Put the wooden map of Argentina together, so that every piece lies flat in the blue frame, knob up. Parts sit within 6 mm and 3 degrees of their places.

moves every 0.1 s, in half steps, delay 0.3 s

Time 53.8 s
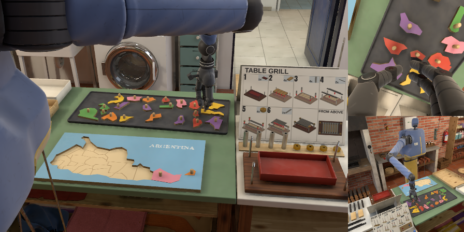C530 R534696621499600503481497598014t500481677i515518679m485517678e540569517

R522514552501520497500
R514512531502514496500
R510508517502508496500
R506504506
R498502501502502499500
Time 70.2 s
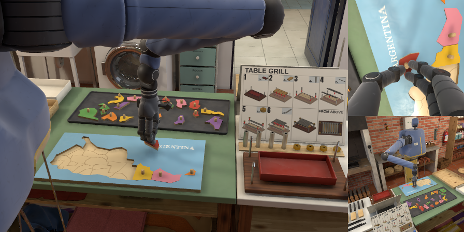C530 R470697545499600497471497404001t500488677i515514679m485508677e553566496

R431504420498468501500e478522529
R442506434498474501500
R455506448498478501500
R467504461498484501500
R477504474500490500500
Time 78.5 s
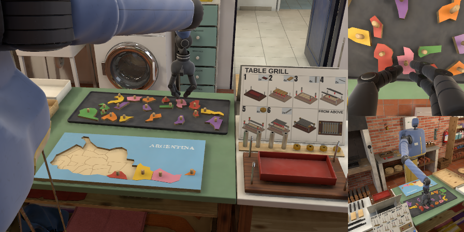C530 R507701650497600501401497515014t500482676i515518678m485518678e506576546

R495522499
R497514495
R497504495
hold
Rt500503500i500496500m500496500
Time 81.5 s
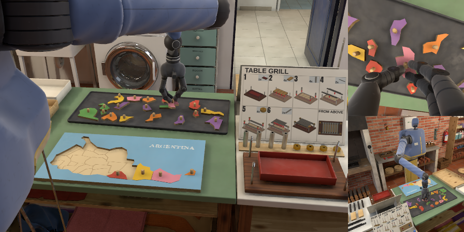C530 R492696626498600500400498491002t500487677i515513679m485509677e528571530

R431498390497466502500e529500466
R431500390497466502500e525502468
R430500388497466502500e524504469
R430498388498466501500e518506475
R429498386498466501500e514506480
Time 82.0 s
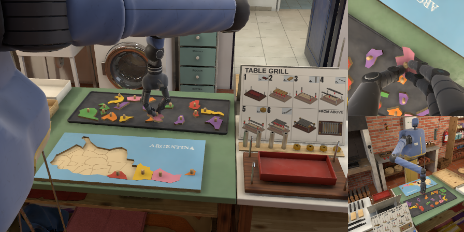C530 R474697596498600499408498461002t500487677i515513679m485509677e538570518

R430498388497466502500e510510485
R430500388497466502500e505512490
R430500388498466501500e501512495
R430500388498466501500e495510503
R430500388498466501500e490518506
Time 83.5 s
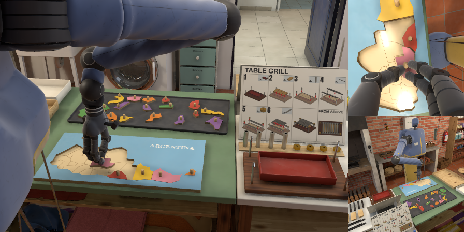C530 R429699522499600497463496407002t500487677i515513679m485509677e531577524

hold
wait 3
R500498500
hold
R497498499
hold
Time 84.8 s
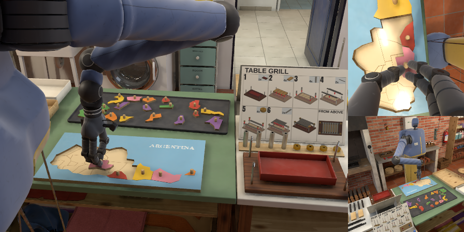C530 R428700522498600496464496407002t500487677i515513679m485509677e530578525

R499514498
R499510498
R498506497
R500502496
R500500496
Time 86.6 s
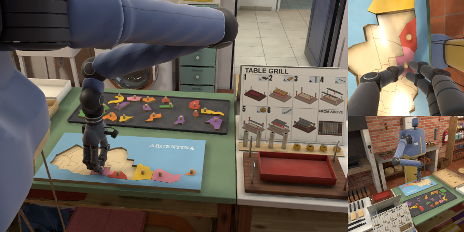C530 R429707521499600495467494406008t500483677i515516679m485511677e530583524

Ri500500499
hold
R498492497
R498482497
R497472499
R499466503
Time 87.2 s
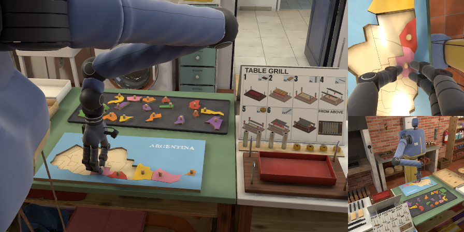C530 R429707521499600495466494406014t500481677i515518678m485517678e530582524

R500468516500502500500
R501470532500508500500
R504476554499516498500e506468506
R508480579499524498500
R509484604502532499500
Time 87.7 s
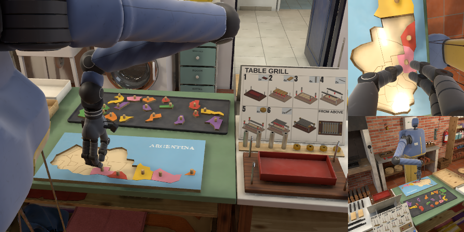C530 R429700524498600495465495406014t500481677i515518678m485517678e531577524

R513492618502538499500
R515496626502538499500e491488512
R514496629502538499500e485488518
R512496626502540499500e482492520
R513496627502540499500e477498523
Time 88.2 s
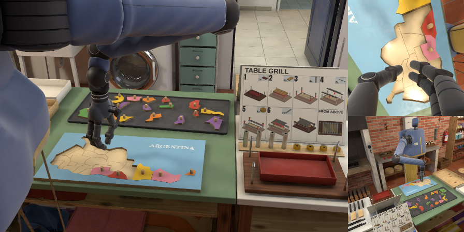C530 R432697550498600495441495420014t500481677i515518678m485517678e530572528

R514496629502540499500e473502525
R515496626503538498500e468502528
R514498620503538498500e465502531
R511504608503534498500e464508529
R510510594503530498500e463512527
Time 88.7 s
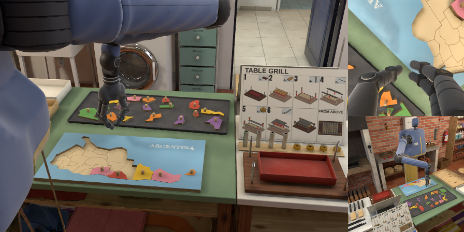C530 R436696585497600496415495447014t500481677i515518678m485517678e522571535

R506512576504524500500
R504512558504518500500
R503512536502512499500
R501510521502506499500
R499504510502502499500
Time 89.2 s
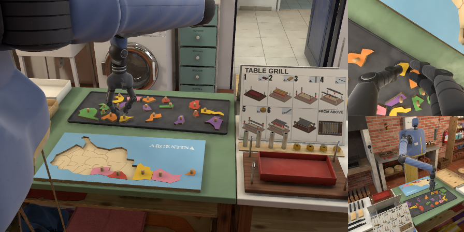C530 R440699612496600498404496472014t500481677i515518678m485517678e513573542

R499500503502502499500
hold
hold
hold
R497512499
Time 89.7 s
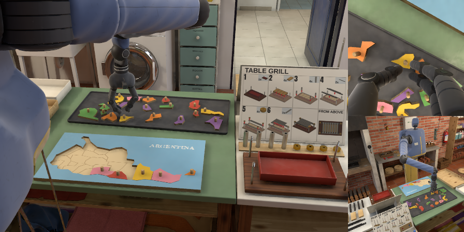C530 R440701617496600498403496477014t500481677i515518678m485517678e511574543

R497524499502500499500
R497528499
R497520499
R498510497
R498502497
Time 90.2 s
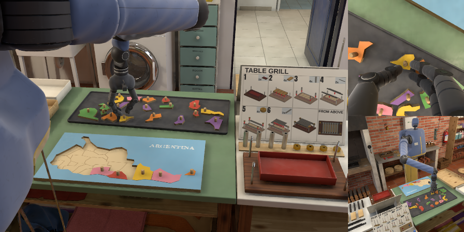C530 R440705617497600499403497477014t500481677i515518678m485517678e509577544

hold
Rt500505500i500496500m500495500
hold
Rt500505500i500495500m500494500
Rt500505500i500499500m500494500
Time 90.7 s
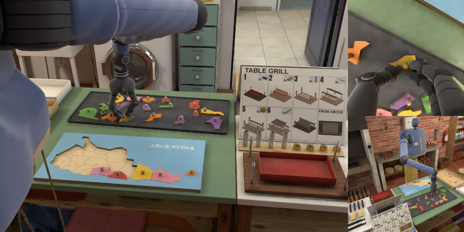C530 R440707617497600499403497477013t500482677i515517678m485516678e509578543

Rt500505500i500501500m500494500
Rt500501500i500499500m500499500
Rt500502498i500495498m500499498
Rt500502498i500493498m500499498
Rt500504498i500493498m500498499
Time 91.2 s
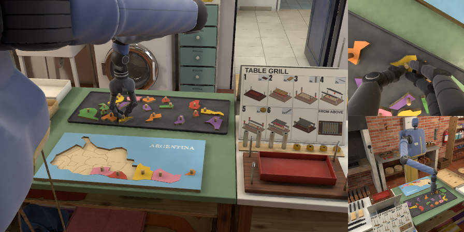C530 R440707617497600499403497477002t500488677i515517679m485508678e509578543

Rt500504499
Ri500495499
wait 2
R499482498
R499468498
R497462495
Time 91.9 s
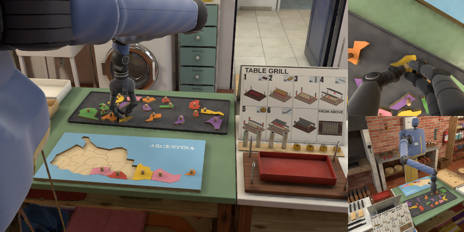C530 R440708617497600499403497477000t500488677i515515679m485507677e509578543

R496462489500498500500e507480500
R493466481500488500500
R491476473500476500500
R487484454500462500500
R483486440500448500500
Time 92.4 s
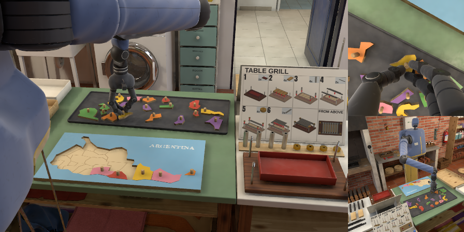C530 R440700616497600500403497476000t500488677i515515679m485507677e512573543

R479490426500436500500
R477496418499430498500e511482496
R476498414499428498500
R476498417497428499500
R477498416497426499500
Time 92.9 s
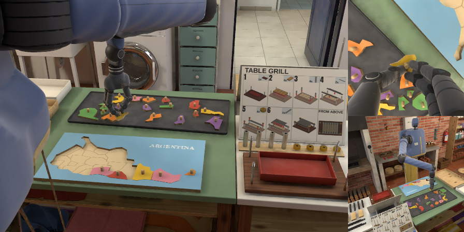C530 R436697600497600499424497435000t500488677i515515679m485507677e517568540

R476498414498426501500
R476498414498428501500e503490498
R476498417498428501500e501486502
R476498417499426498500
R476498414499426498500
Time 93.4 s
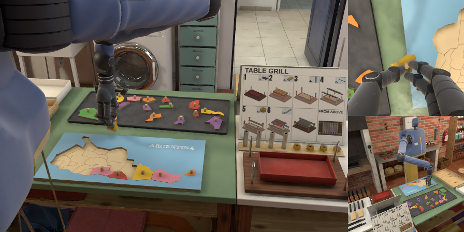C530 R430697577500600497483497401000t500488677i515515679m485507677e519565539

R476496417498428501500
R476498414498428501500
R477498416499428498500e489502509
R478500413499426498500e484502512
R476498414497426499500t500503499i500494498e482504513
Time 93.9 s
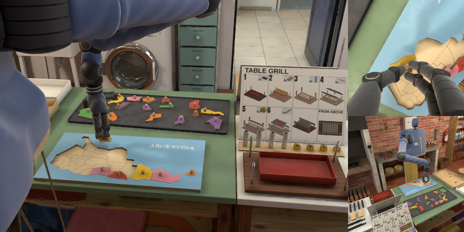C530 R424697555502600497551497414000t500488677i515515679m485507677e518564540

R476500417497430499500e483506515
R477500423498436501500
R481502430498442501500
R486506441500450500500
R487506452500460500500
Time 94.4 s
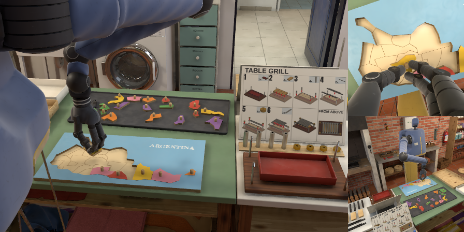C530 R418697532504600499594496466000t500488677i515515679m485507677e511566545

R489506467497472499500
R492504479497482499500
R495502487500490500500
R495500491
hold
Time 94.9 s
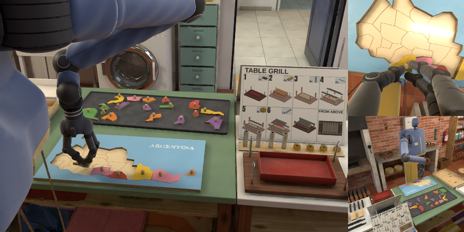C530 R415699520504600499600496503000t500488677i515515679m485507677e506570547

R499498498500500500500
hold
hold
R497510499502500499500
R496522500502498496500
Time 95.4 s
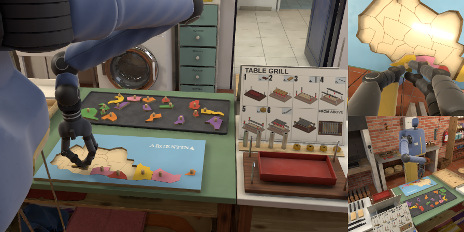C530 R415700518504600499600496506000t500488677i515515679m485507677e506571547

R497524499e492514502
R497520499502500499500e501510497
R499514498
R499510498
R500506496
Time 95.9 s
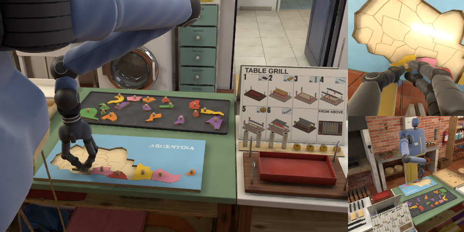C530 R415704519505600500600495507000t500488677i515515679m485507677e504574548

R500502493
R500498493
R499498494
R498500497
hold
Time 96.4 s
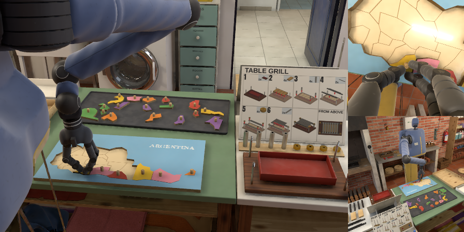C530 R415707518505600501600495507000t500488677i515515679m485507677e504576547

R499500498
hold
hold
Rt500502500i500497499
Rt500501500i500499500
Rt500498500i500502500m500502500
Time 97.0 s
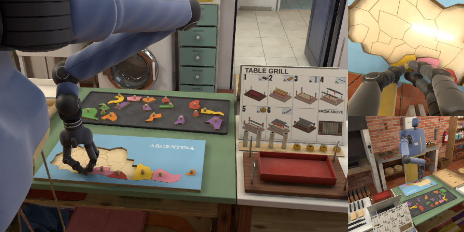C530 R415707518505600501600495507001t500488677i515515679m485507677e504576547

Rt500497500i500503500m500503500
Rt500495500i500504500m500505500
Rt500492500i500506500m500510501
Rt500491500i500503499m500509501
Rt500492500i500501499m500507501
Rt500494500
Ri500499500m500502500
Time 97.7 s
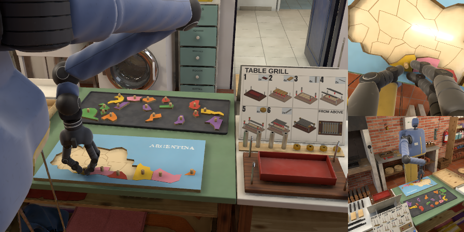C530 R416707518505600501600495507014t500481676i515520679m485515678e504576547

R497492499t500498501
R499480498
R503472501t500502500
R504468502t500503500
R506468506500506500500t500501500i500499500
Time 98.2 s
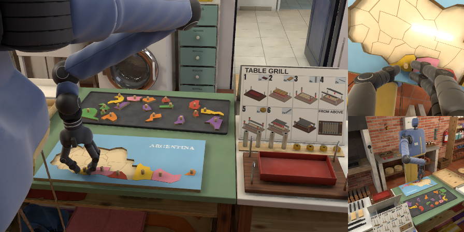C530 R416705518505600501600495507021t500475677i515519678m485519678e505575547

R509472511500516500500t500503499i500497499m500497499
R518478522499530498500t500503500i500498500m500498500
R530482531499544498500t500503500m500499500
R539486542500558500500t500503499i500498500m500498500e559472462
R548492548500568500500t500501500i500499500m500499500e562474456
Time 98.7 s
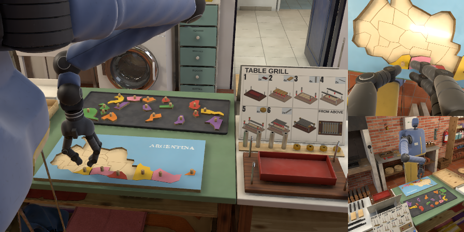C530 R419698521505600500600495495016t500479676i515518678m485518677e509569546

R551496551500572500500i500501500m500500501
R551498554500574500500
R551498554500574500500i500501500m500501500
R550496552499572498500e550488456
R551496551501572497500e545488459
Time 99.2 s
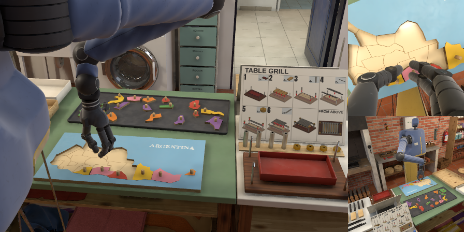C530 R432697534504600497578495437014t500481676i515517678m485517678e524563535

R550496552502572499500e540494457
R550498552502572499500e540498457
R551498551500572500500e533498462
R551498551500572500500e531500463
R551496551502572499500e526502466
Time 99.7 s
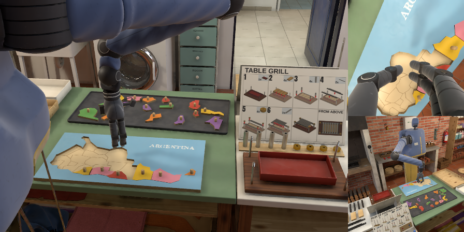C530 R446697549502600495520494402014t500481676i515518678m485518678e535561524

R551496551501574497500e524504469
R551496551501574497500e521502473
R551498551502572499500e520502474
R551496551502572499500
R551496551500572500500
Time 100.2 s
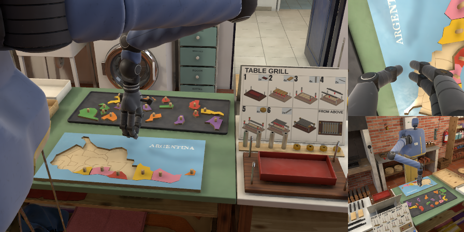C530 R460697563498600494452494412014t500481676i515518678m485518678e542561516

R551498551500572500500
R551496551501574497500e507506489
R550496549501572497500e505504492
R550496552502572499500e503510493
R551496551502572499500e503510493
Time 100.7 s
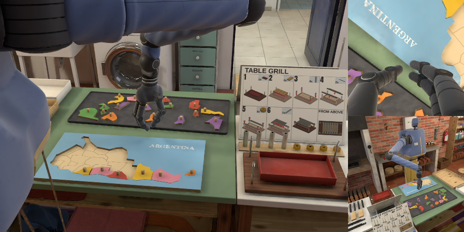C530 R475697578496600496407494463014t500481676i515518678m485518678e545562511

R550496549501572497500
R549496550501574497500
R549498550501572497500
R550496552502572496500
R548498548502570496500e492510507
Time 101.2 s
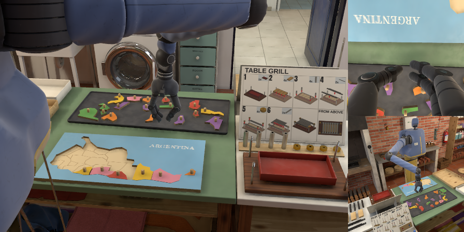C530 R489697592495600499405496531014t500481676i515518678m485518678e546564510

R543504544502564499500e490510511
R537508538502554499500
R529512529501544497500
R521514520501534497500
R513512513502522499500
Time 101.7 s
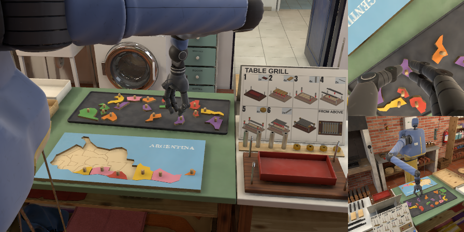C530 R502698605497600502441497581014t500481676i515518678m485518678e544567512

R508508509502512499500
R504504502502508499500
hold
R499496498
R499496498
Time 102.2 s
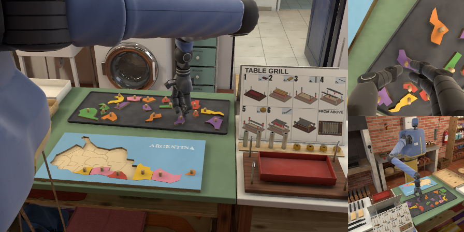C530 R506702609498600503458497591014t500481676i515518678m485518678e542571514

hold
hold
R498510501
R499520503
R498522501
R498516501502500499500
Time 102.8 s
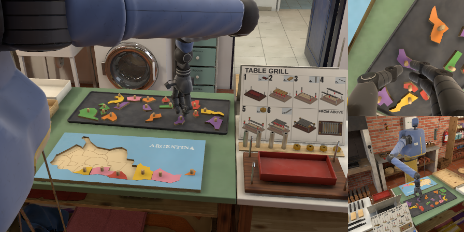C530 R506703610498600503458497591014t500481676i515518678m485518678e542571514

R497508499
R498500497
hold
Rt500504500i500496500m500496500
Ri500495500
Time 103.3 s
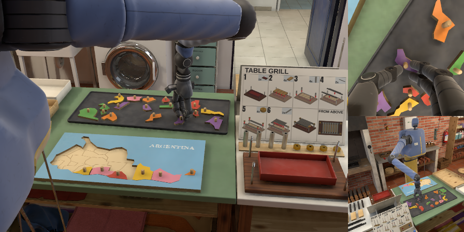C530 R507707610499600503458496591014t500481676i515518678m485518678e541574514

Rt500505500m500496500
Rt500505500i500495500m500495500
Rt500499500i500499500
Rt500499500m500495500
Ri500500499m500495500
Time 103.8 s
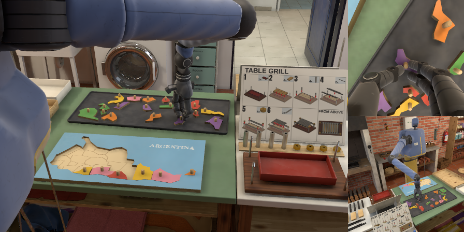C530 R507707610499600503458496591005t500486677i515514678m485513678e541574514

Rt500504499i500497499m500499499
Rt500506498i500496499m500500499
hold
hold
R497484499t500503499i500495499
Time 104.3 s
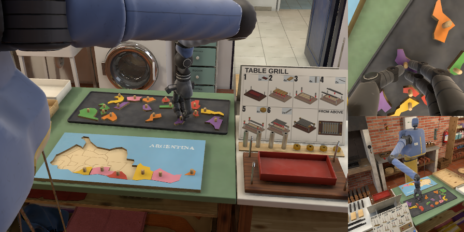C530 R507707610499600503458496591002t500486676i515514678m485508677e541574514

R496470498i500495498
R495460496e504480500
R490458492
R481466484500492500500
R467476473500480500500
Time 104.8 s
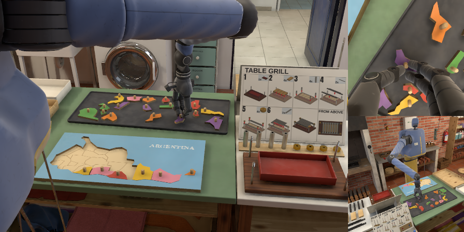C530 R506703610499600504458496591002t500487676i515513678m485509677e542571514

R450482460499464498500
R432486445499452498500
R418492433500442500500
R410496423498436501500e504496495
R407498423497434499500e499494503
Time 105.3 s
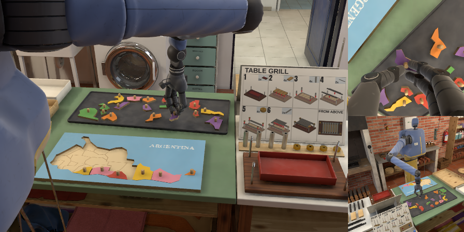C530 R496697601499600503438497578002t500487676i515513678m485509677e545567511

R404498422497434499500e495500508
R404498422498434501500e491500512
R404498422498434501500
R407498423498434501500
R406498421498434501500
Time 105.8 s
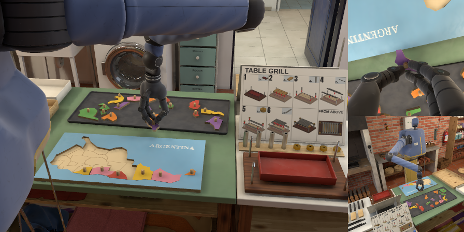C530 R471697580498600502404497527002t500487676i515513678m485509677e544566511

R404498422497434499500
R407498423497434499500e466506541
R404498422498434501500e463506543
R404498422498434501500
R405498419497434499500
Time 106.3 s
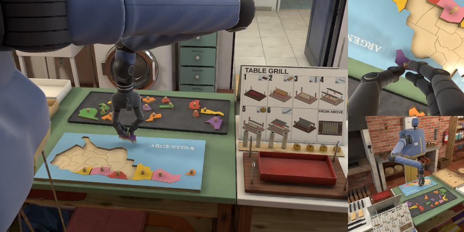C530 R446697560498600499406498466002t500487676i515513678m485509677e538568520

R407498423497436499500
R416500429498440501500e438518551
R422504437498446501500e440518548
R435504446498456501500e446520539
R448506456498464501500e455520529
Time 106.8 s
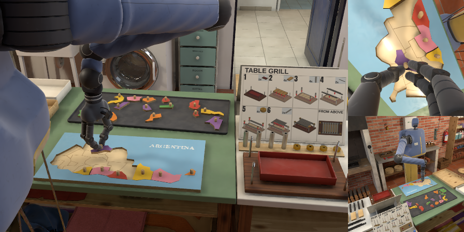C530 R422697539499600497443497418002t500487676i515513678m485509677e522573535

R464506468498474501500
R476504479500484500500
R486502488500492500500
R491500493500496500500
hold
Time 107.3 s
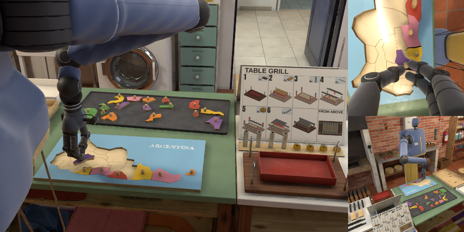C530 R409699529500600496470496405002t500487676i515513678m485509677e510577543

R498498497
hold
hold
R494510501497502499500
R492522502495504499500
R495524503496504498500
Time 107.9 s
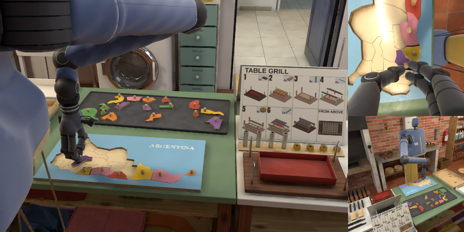C530 R409700528500600496472496404002t500487676i515513678m485509677e509578544

R497522499
R499516498
R498510497
R499504494
R499502494
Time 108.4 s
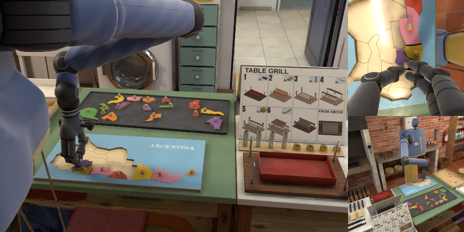C530 R408706529501600493470494405002t500487676i515513678m485509677e507582544

R499500494
R499500494
hold
R499500498
hold
